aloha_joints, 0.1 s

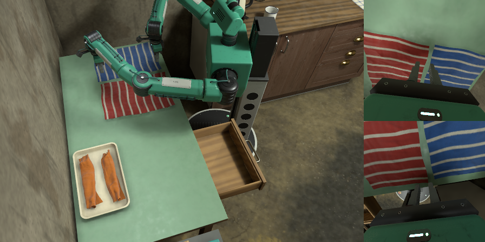R joints 117 35 -104 123 109 -81 66, 439 -107 940, 0 -1 -100, 31 -95 1, 23. L joints 93 1 -78 47 85 -100 63, 744 -6 940, -1 -1 -100, 31 -95 1, 26. Torso joints 499. Base. Camera 298 1247 2139, -1 -60 -80, -100 -1 2
[1.626, 0.024, -1.369, 0.815, 1.482, -1.753, 1.102, 0.23, 2.038, 0.618, -1.812, 2.152, 1.904, -1.411, 1.147, 0.21, 0.499, 0.000, 0.000, 0.000]

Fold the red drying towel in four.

[1.615, 0.024, -1.371, 0.817, 1.477, -1.745, 1.102, 0.21, 2.025, 0.618, -1.821, 2.159, 1.886, -1.401, 1.153, 0.21, 0.499, 0.000, 0.000, 0.000]
